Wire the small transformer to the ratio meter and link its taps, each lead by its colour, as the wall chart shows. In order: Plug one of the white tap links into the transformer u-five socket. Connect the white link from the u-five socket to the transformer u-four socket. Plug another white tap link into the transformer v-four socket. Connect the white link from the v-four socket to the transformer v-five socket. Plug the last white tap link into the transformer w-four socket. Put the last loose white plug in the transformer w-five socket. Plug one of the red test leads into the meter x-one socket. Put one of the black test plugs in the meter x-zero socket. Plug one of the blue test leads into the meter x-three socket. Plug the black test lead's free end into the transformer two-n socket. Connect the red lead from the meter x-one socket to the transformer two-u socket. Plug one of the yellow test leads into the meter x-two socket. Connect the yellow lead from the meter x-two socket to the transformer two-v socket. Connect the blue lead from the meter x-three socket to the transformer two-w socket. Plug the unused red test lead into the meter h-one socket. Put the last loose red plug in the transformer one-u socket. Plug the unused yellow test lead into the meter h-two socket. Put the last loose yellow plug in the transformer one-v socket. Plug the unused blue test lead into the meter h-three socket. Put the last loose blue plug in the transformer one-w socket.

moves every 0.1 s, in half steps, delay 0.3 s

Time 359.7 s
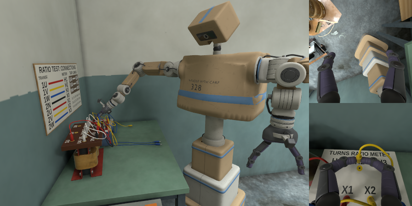C513 R391594535423563489485500599007t500484630i500507632e474510573 L598586377500600500404500528126t500575646i500426647e643504355

R509504504502500504500
R511504502503500502500
R511502502503500502500
R509504501503500502500
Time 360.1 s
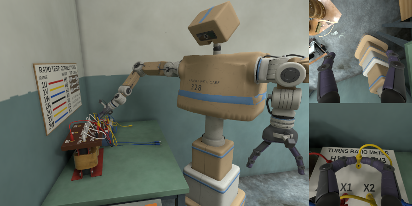C513 R392596536421561490486497599007t500484630i500507632e474510573 L598586377500600500404500528126t500575646i500426647e643504355

R506506502
R504508501
R503508499
R502508501
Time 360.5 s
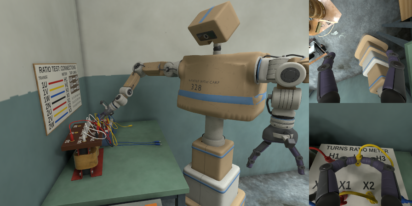C513 R394598536421560492485495599007t500484630i500507632e474512573 L598586377500600500404500528126t500575646i500426647e643504355

R502506501
R504508501
R504510501
R503512502i500485490
